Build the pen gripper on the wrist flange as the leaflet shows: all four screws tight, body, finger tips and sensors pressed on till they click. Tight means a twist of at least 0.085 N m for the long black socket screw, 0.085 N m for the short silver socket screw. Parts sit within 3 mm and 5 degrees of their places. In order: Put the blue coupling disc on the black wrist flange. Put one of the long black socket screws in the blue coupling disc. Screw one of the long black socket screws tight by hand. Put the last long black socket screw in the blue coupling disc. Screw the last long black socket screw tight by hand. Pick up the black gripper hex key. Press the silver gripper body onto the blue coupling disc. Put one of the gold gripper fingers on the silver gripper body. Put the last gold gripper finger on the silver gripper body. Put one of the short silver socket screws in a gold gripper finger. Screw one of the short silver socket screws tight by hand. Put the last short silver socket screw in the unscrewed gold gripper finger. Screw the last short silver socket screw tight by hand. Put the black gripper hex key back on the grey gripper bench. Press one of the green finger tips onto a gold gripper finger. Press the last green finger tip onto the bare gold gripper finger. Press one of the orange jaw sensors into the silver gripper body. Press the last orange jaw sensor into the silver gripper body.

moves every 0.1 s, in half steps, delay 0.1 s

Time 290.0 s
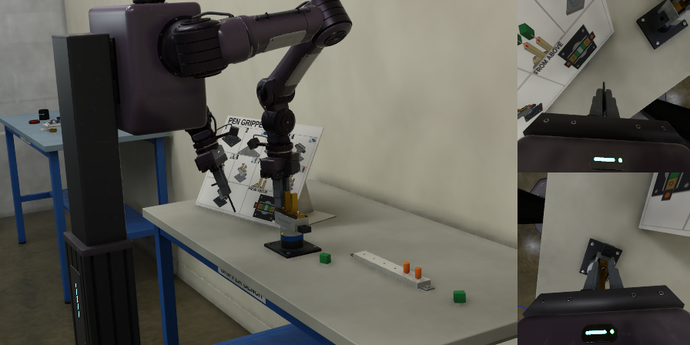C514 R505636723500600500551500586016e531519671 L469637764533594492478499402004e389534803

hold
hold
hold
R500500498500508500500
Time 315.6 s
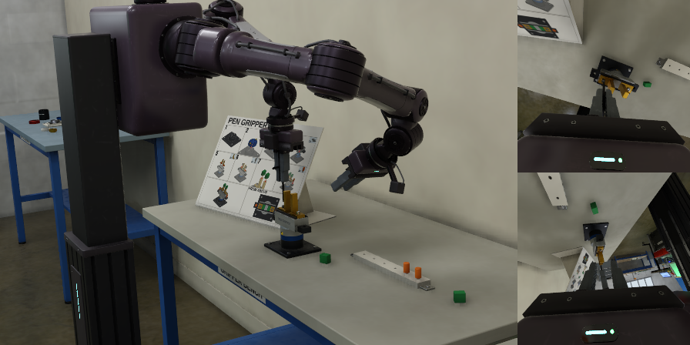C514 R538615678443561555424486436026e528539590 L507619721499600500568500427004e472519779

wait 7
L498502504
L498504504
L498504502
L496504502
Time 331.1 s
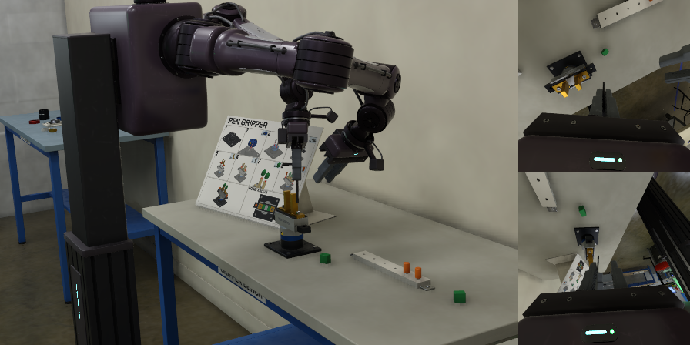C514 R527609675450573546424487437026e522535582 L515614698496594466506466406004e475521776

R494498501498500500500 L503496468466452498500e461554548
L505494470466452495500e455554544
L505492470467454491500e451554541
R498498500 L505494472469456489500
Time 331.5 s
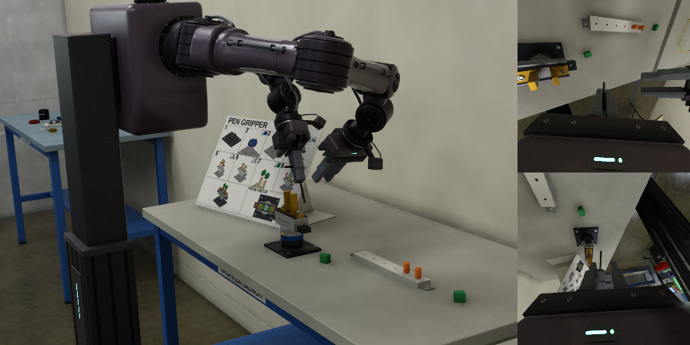C514 R527608675450573546424487437026e522535582 L516613691515582445537443426004e465533787

L505494474475462489500
L506490479481470490500
L504492484487480493500
L501496490490486495500
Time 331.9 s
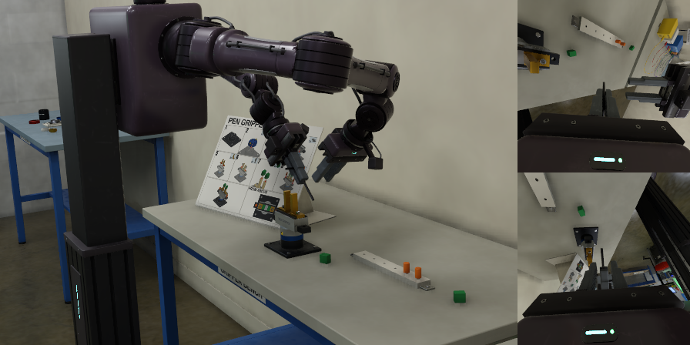C514 R527608675450573546424487437026e522535582 L518612686537570438549429449004e457544792

L498498496
L496498498498498498500
hold
hold
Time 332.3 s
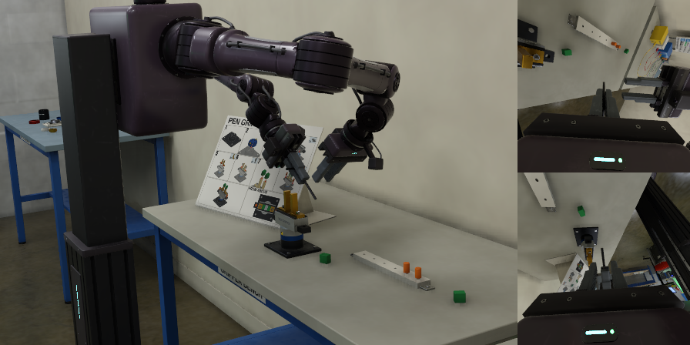C514 R527608675450573546424487437026e522535582 L518611685541567438550427454004e455547793

hold
R494504503502500498497
R489512509
R484520514502498498507
R482526518 L498498502
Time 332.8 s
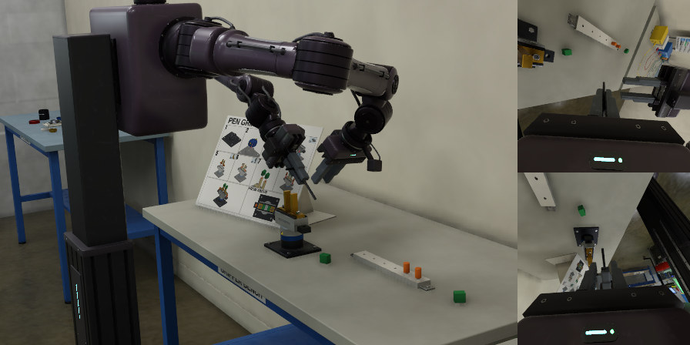C514 R526610676450573546424488437024e522536582 L518611685541567438550427454004e455547793

R480526520500500498500e511504513
R480524518
R485518512
R487512507
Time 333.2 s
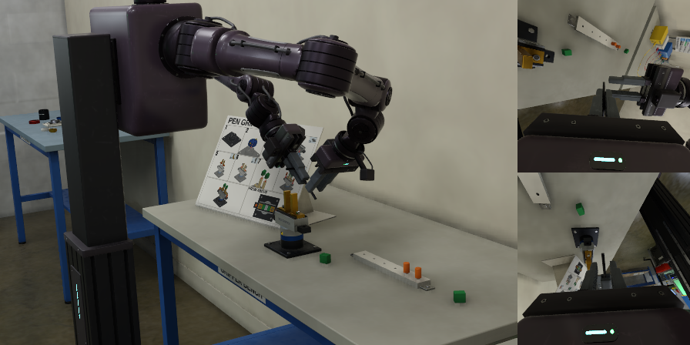C514 R523615679450573546424489436023e524537584 L518611685541567438550427454004e455547793

R493506505
hold
hold
R496498500500500500478
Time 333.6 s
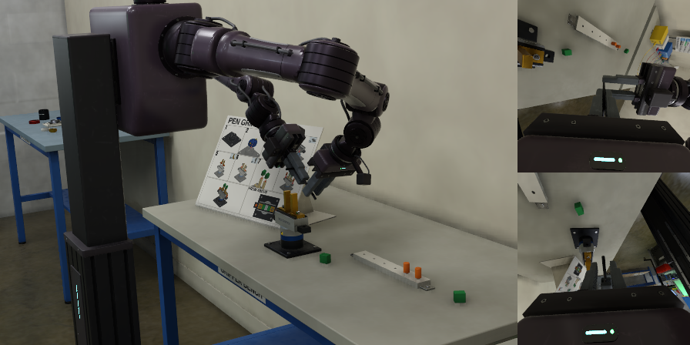C514 R521618681450573546424489436023e524538585 L518611685541567438550427454004e455547793

hold
hold
hold
hold
hold
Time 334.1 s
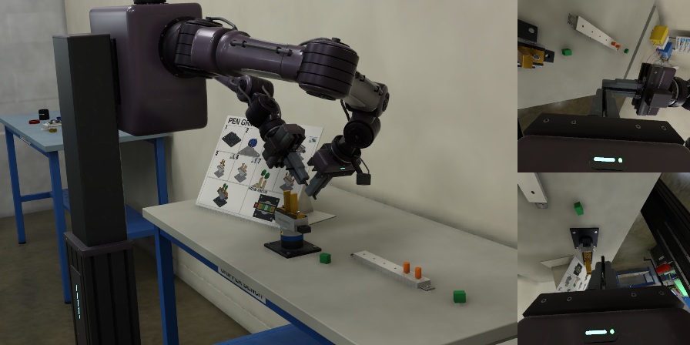C514 R521617681450573546424489436005e524538585 L518611685541567438550427454004e455547793

hold
hold
L496498500500500500519
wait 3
L498500502
L498500502
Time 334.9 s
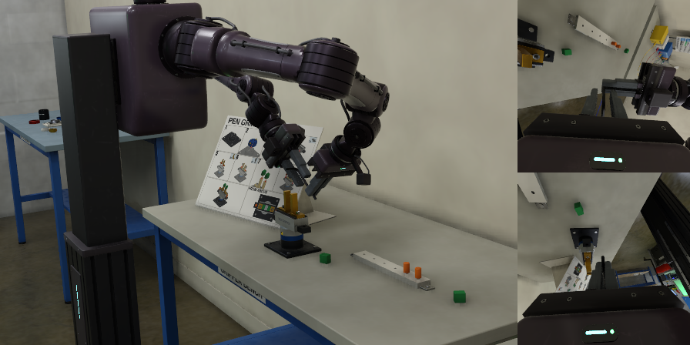C514 R521617681450573546424489436005e524538585 L518611685541567438550427454023e455547793

L496496504
L491490507
L484476520
L474458540
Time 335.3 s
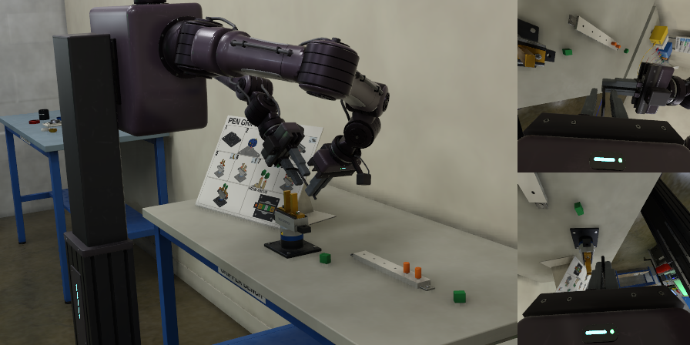C514 R521618681450573546424489436005e524538585 L517610686541567438550427454023e455546794

L464454555505506494500
L459466564514516485500
R498500500 L459482566522526478500e438462532
R500504496 L463502567527532473500e439468526
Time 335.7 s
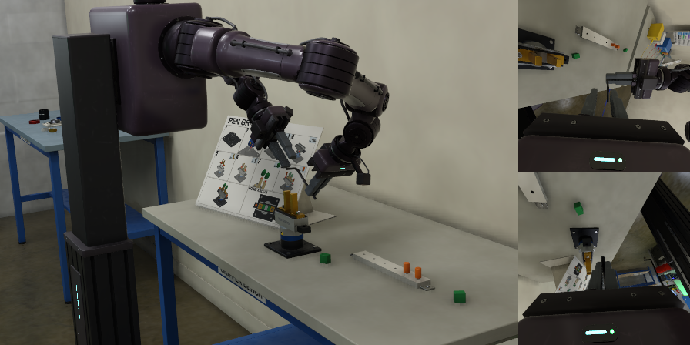C514 R521617681450573546424489436005e524538585 L510602698541568440540427445023e443539801

R508512485500498498500 L465516567527534473500e440478518
R517524472496494496500 L465524567529534473500
R527530457493488491500 L465528565529536473500
R534534445491482487500 L465532567527536475500
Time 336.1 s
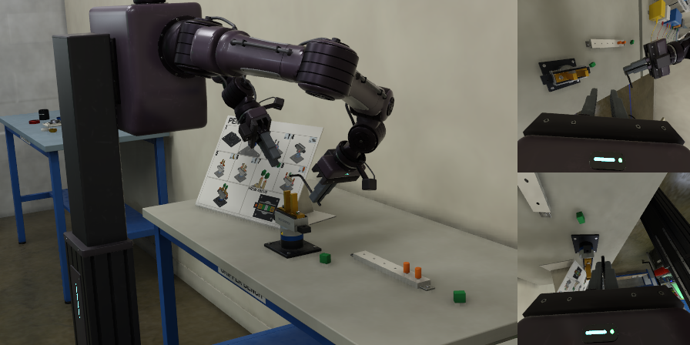C514 R524622676450575543426489434005e524538585 L502606713541573444508437423023e428534806

R538532440490478485500 L465534567527534475500
R539530436488478485500 L465536567527534477500
R541528436488478483500 L465536567527536477500
R543528436490476483500 L465534569529536477500
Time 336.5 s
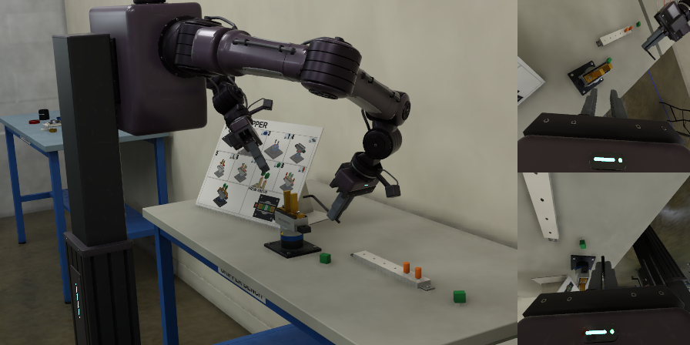C514 R533629662453583530436492423005e526538587 L495613728540576449476455414023e414533808

R543526434490476483500 L465534569528536479500
R543526434492478483500 L465532571526536479500
R543526434492478481500 L463532571524536480500
R545524432494478481500e502494500 L463532571524534482500
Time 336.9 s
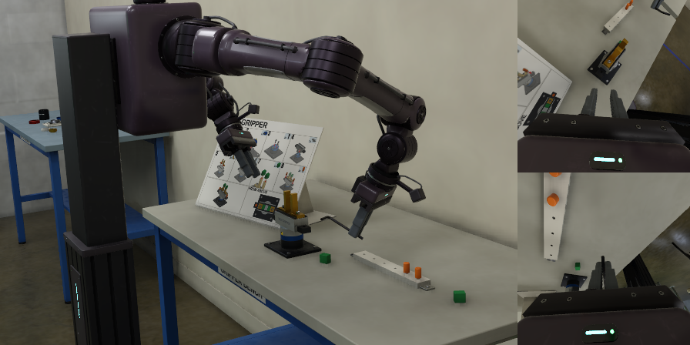C514 R543635648460590516450494414005e526537588 L487621744540579454446479418023e400533806

R547522433494478481500e502492500 L465528565522528484500
R547524434494480481500e498496498 L472522557517522488500
R545526434496480481500e498498496 L478516542511516491500
R545526434496478481500 L483510528507510495500
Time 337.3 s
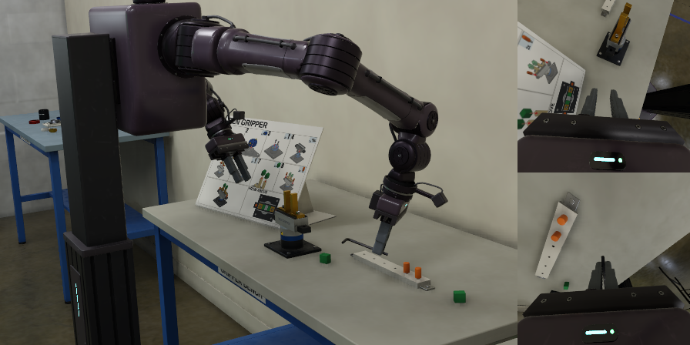C514 R554641633472596506464496407005e526536587 L481627757539582458430497429023e390533804

R545524438498476480500 L488506517504506498500
R542528440498476480500 L495502508
R542530442498478480500 L498500502
R542530446500478480500
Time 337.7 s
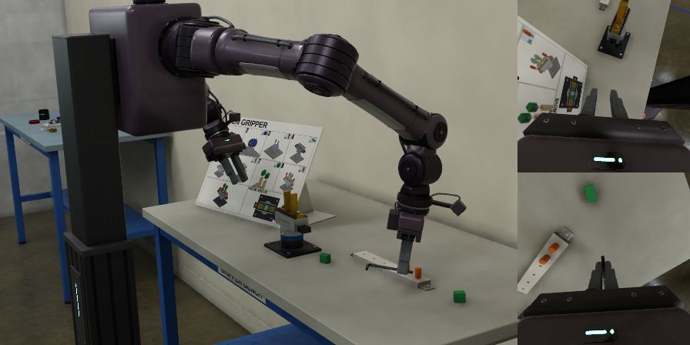C514 R564647620485599501481498402005e524536585 L479628760539582458427500432023e388533803

R535534451500480480500
R528538461502482482500
R517538476501486488500
R507536491501494494500
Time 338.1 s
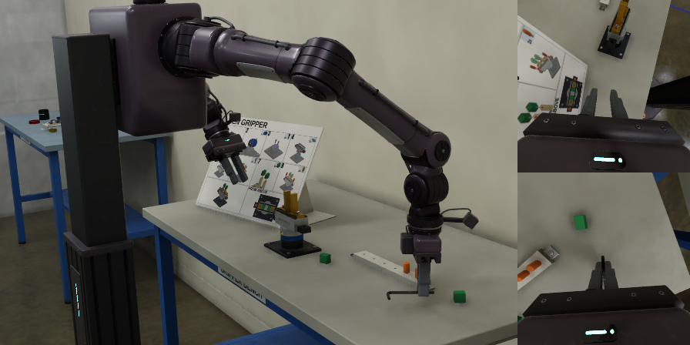C514 R572655610498600500496500400005e522538583 L479628760539582458427500432023e388533803

R500530500
R498520502
R498510500
hold
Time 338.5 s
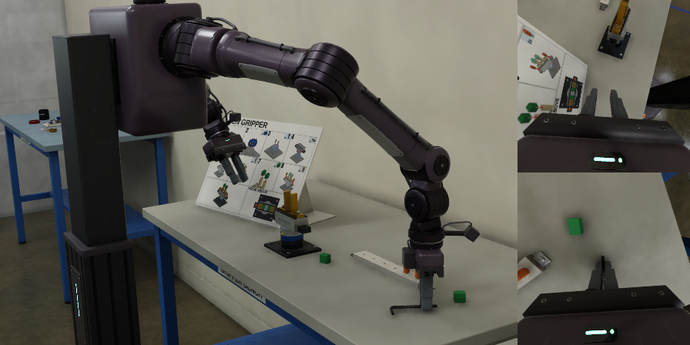C514 R573662609500600500498500400005e524540585 L479628760539582458427500432023e388533803

hold
hold
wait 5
R500498500500500500517
hold
